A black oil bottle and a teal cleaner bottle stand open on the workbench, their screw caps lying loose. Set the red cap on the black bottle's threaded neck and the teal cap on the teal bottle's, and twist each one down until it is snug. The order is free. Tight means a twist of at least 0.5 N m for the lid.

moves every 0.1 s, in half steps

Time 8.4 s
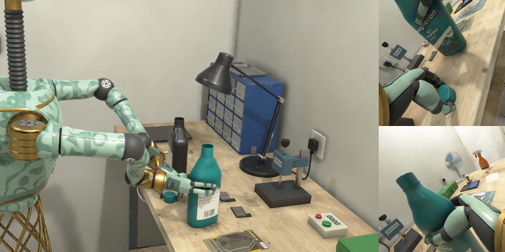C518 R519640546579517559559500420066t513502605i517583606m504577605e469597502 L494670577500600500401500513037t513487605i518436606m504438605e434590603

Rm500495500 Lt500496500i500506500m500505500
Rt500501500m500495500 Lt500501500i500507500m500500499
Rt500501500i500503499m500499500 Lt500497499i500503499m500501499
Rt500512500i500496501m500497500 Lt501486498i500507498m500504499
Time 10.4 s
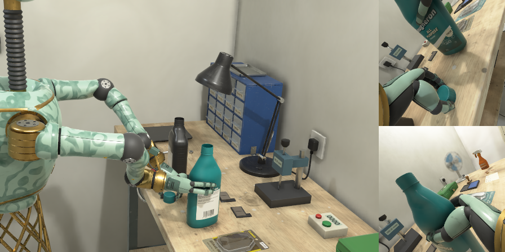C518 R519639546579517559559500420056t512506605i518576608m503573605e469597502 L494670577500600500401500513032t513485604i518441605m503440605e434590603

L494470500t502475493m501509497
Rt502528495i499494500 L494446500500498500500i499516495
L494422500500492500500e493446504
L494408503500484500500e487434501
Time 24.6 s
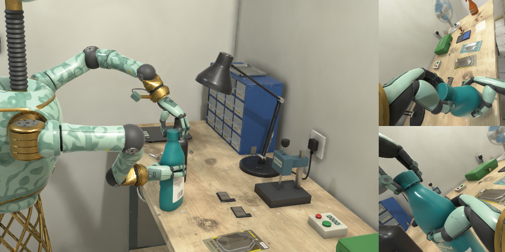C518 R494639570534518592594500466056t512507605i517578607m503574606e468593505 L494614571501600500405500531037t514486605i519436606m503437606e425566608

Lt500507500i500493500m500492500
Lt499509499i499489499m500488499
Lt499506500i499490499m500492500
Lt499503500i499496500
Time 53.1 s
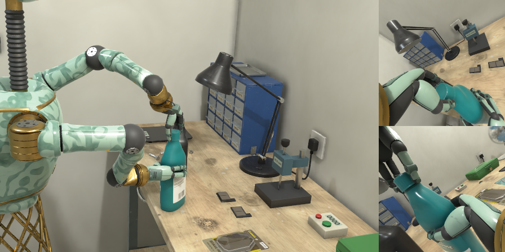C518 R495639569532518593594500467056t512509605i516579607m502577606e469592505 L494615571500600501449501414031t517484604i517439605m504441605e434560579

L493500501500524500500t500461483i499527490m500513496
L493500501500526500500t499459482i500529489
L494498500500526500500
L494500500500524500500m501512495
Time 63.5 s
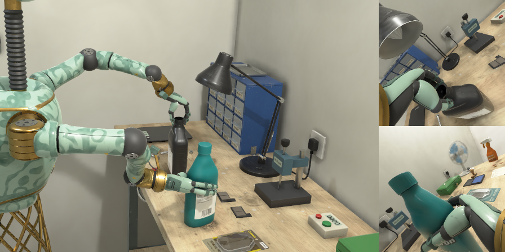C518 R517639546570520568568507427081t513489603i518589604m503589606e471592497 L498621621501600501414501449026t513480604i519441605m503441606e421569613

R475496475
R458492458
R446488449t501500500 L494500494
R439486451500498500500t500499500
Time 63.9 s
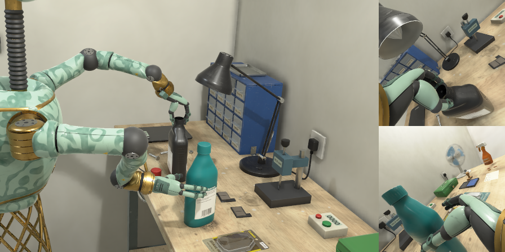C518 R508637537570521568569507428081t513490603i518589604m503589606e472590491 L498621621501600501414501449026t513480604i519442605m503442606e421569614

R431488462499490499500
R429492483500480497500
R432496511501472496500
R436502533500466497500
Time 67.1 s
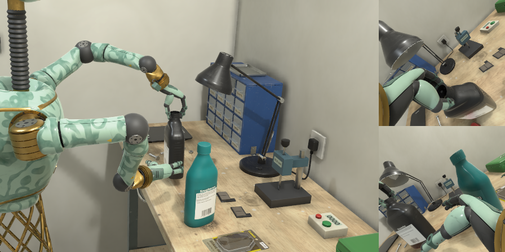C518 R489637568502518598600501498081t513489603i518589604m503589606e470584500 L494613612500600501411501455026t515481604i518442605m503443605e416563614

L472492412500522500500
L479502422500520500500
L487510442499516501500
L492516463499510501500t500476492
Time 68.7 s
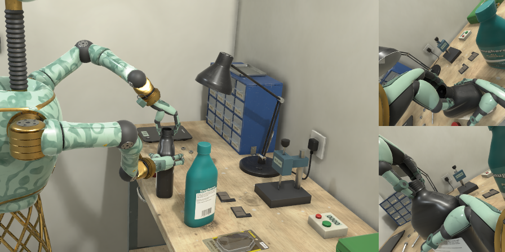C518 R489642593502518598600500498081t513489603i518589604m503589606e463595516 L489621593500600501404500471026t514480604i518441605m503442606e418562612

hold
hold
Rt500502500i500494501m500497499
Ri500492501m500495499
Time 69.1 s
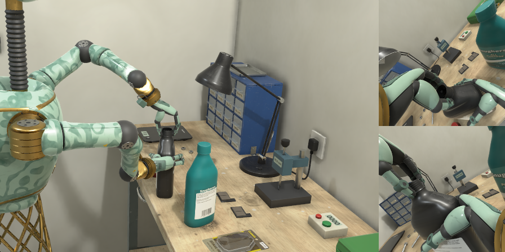C518 R489642593502518598600500498081t513489603i518588605m503589606e463595516 L489621593500600501404500471026t514480604i518441605m503442606e418562612

Rt500502501i500493501
Ri500501500m500494500
Rm500494500
Rm500494500
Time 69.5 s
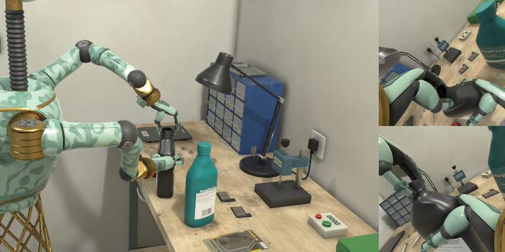C518 R489641593502518598600500498079t513491604i518585605m503580605e463595516 L489621593500600501404501471026t514480604i518441605m503442606e418562612

Rm500494500 Lt498476492m501512496
Rm500494500
Rm500495500
Rm500495500
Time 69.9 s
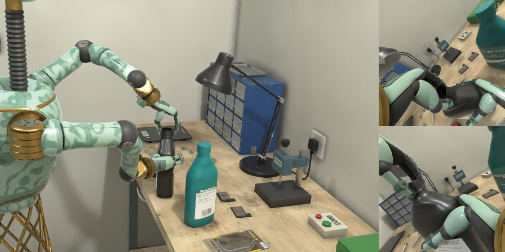C518 R489641593502518598600500498076t513491604i518585605m503574605e463594516 L489621593500600501404501471026t513480604i518441605m503442606e418562612

R497498497m500495500
Rm500495500
R497498497500500500500t500508502i500496501m500499500
Rt500519504i499489502m500496500
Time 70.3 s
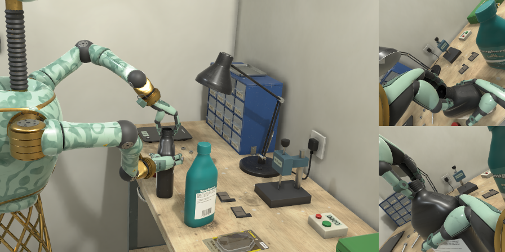C518 R489641593502518598600500498073t513492604i518584605m503571605e463594516 L489621593500600501404501471026t513480604i518441605m503442606e418562612

Rt501529503i499482502m500493499
Rt501527501i499483501m500489498
Rt501521500m501487497
Rm501487497
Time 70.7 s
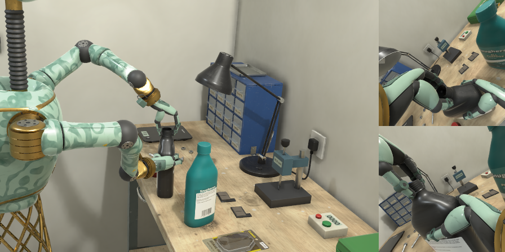C518 R489641593502518598600500498052t513506607i517571607m503570605e463594516 L489621593500600501404501471025t513480604i518441605m503442606e418562612

Ri500493501
hold
hold
hold
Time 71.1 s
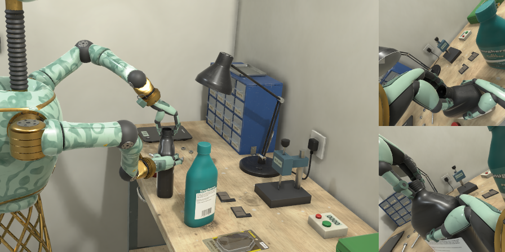C518 R489641593502518598600500498053t513506606i517572607m504569605e463594516 L489621593500600501404500471025t513480604i518442605m503442606e418562612

hold
hold
R494498497t500517500m500490498
hold
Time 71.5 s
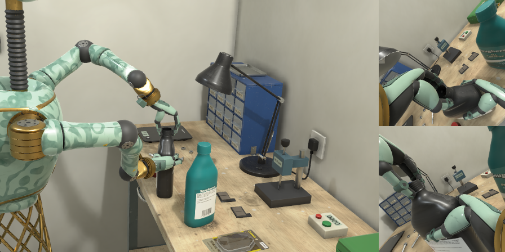C518 R489641593502518598600500498053t513506607i517572607m503569605e463594516 L489621593500600501404500471025t513480604i518442605m503442606e418562612

hold
R496496496
hold
L497500497t499487496i499508498m501507497
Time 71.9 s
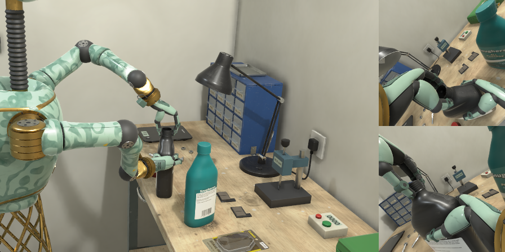C518 R489641593502518598600500498053t513506607i517572607m503569605e463594516 L489621593500600501404500471025t513480604i518442605m503442606e418562612

Lt500499500i500501500m500501500
L496500496t500501500i500499500m500498500
R497498497 Lt500502500i500497500m500496500
Lt500502500i500496500m500496500
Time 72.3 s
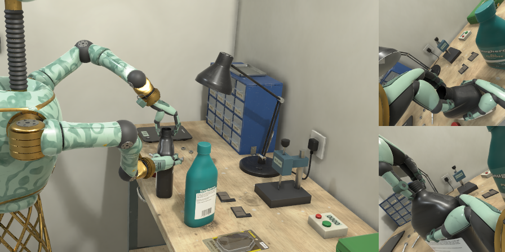C518 R489641593502518598600500498053t512505606i517572607m503570605e463594516 L489621593500600501404500472031t513483605i518440605m503440606e418562612

Lt500506500i500493501m500492500
Lt500515500i500485501m500486500
Lt499512499i500488500
Lt500508499i500493499
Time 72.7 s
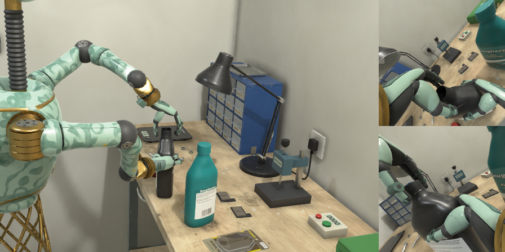C518 R489641593502518598600500498053t512505606i517572607m503570605e463594516 L489621593500600500404500472054t513494605i518427606m503428606e418563612

Lt500502500
L496490499
L496468501
L493466513500498500500
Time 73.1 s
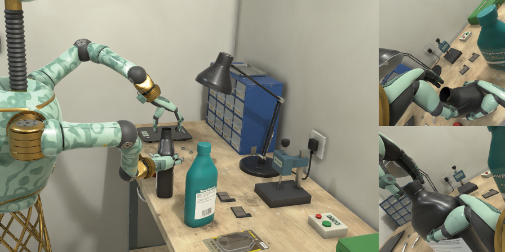C518 R489641593502518598600500498053t512505606i517572607m503570605e463594516 L489617594500600500404500471058t513496605i518425605m503425606e417561612

L484490533500492500500
L479524550500490500500
L477554559500488500500
L476572561500488500500
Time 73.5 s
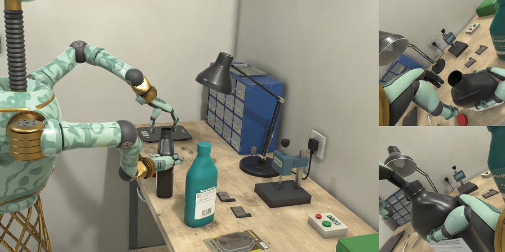C518 R489641593502518598600500498053t512505606i517572607m503570605e463594516 L485622603500600500406500465058t513496605i518425605m503425606e413564617

L476578561500488500500
L477580557501488499500
Rt500517500i501493500m500490499 L479580552501488499500
L482582544501490501500
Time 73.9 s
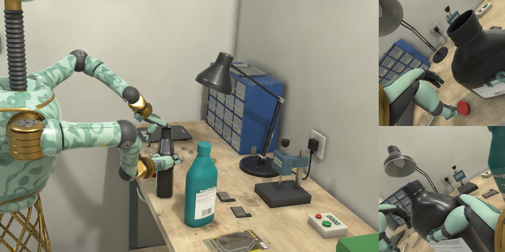C518 R489641593502518598600500498053t512505606i517572607m503570605e463594516 L481640617501600500410501457058t513496605i518425605m503425606e410573622

L487584530e513552507
L492576514
L493560504
L496536499
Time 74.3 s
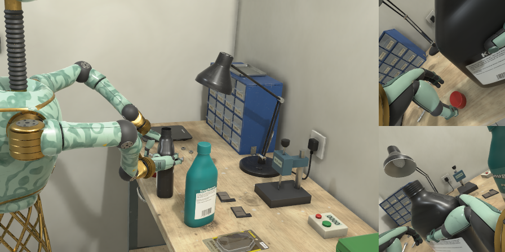C518 R489641593502518598600500498053t512505606i518571607m503570606e463594516 L479658622500600500411500455058t513496605i518425605m503425606e412582623

L497514497
hold
hold
hold
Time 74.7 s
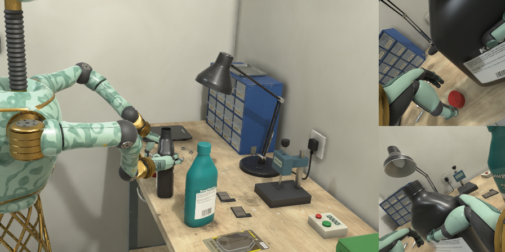C518 R489641593502518598600500498053t512505606i518571607m503570606e463594516 L479659621500600500411500455058t513496605i518425605m503425606e413583623

hold
hold
L499498499
hold
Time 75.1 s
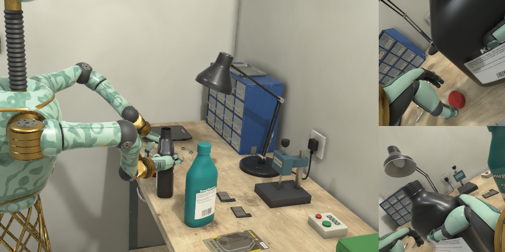C518 R489641593502518598600500498053t512505606i518571607m503570606e463594516 L479658622500600500411500455058t513496605i518425605m503425606e413583623

L499500499
hold
hold
Rt502516500 L496514499t500498500i500503500m500501499
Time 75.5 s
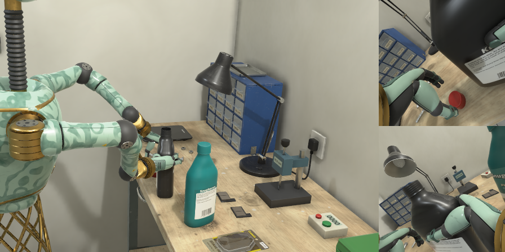C518 R489641593502518598600500498053t512505606i518571607m503570606e463594516 L480659622500600500411500455058t513496605i518425605m503425606e413583623

L496532499t500492500i500507500m500503499
L496538499t500496500i500504501m500501500
L497534500t499500500i500499500m500501500
L497532497t500503500i500497500
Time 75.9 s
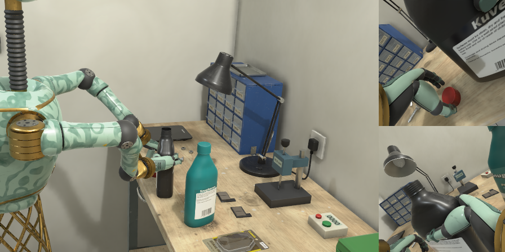C518 R489641593502518598600500498053t512505606i518571607m503570606e463594516 L479667623500600500411500455052t513492605i518429605m503427605e415588622

L496526496
L496514496t500501500
hold
hold
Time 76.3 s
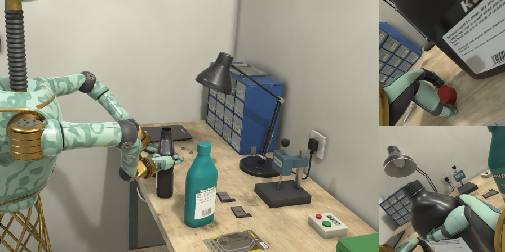C518 R489641593502518598600500498053t512505606i518571607m503570606e463594516 L479670622500600500411500455054t513494605i518428605m503427605e416590622

hold
Lt500495500i500506500m500505500
hold
Lm500505500
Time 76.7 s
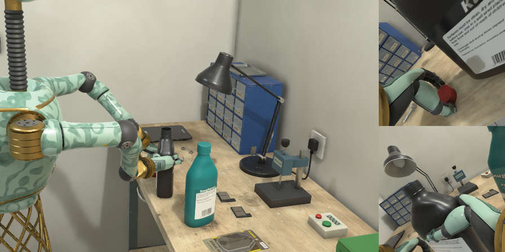C518 R489641593502518598600500498053t512505606i518571607m503570606e463594516 L479670622500600500411500455046t513490605i518432605m503431605e416590622

Lt500496500i500505500m500505500
Lt500496500i500505500m500505500
Lt500496500i500505500m500505500
Lt500496500i500505500m500505500
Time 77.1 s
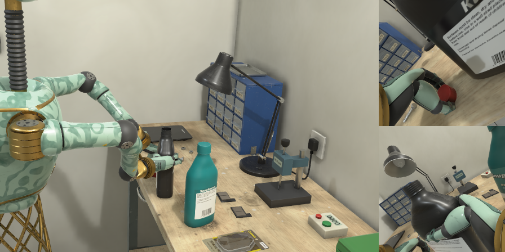C518 R489641593502518598600500498053t512505606i518571607m503570606e463594516 L479670622500600500411500455037t513487605i518437605m503437605e416590622

Lt500499500i500499500m500505500
Lt500501500i500499500m500505500
Lt500498500i500501500m501500500
Lt500489498i500507499m500502499
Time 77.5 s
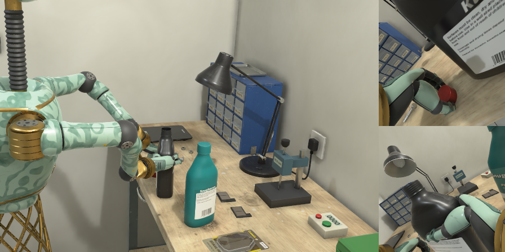C518 R489641593502518598600500498053t512505606i518571607m503570606e463594516 L479670622500600500411500455036t513488605i518437605m503440605e416590622

Lt501480496i500512498m500504498
Lt502477494i500514496m500507497
hold
Lt502478494i499515496m500508498
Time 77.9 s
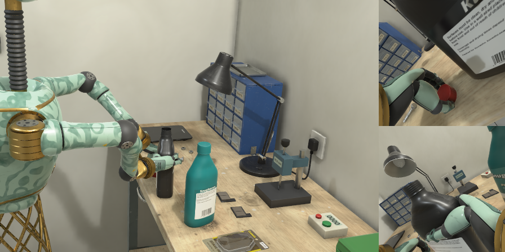C518 R489641593502518598600500498053t512505606i518571607m503570606e463594516 L479670622500600500411500455032t513484604i518439605m503440605e416590622

hold
hold
hold
L497476497
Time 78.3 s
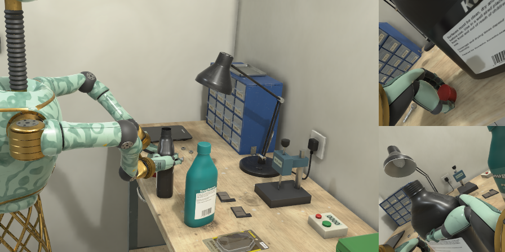C518 R489641593502518598600500498053t512505606i518571607m503570606e463594516 L479669622500600500411500455032t513484604i518439605m503440605e416590622

L497448494499498499500
L499424490499494499500
L500410486500488500500e492456500
L501404479501480501500
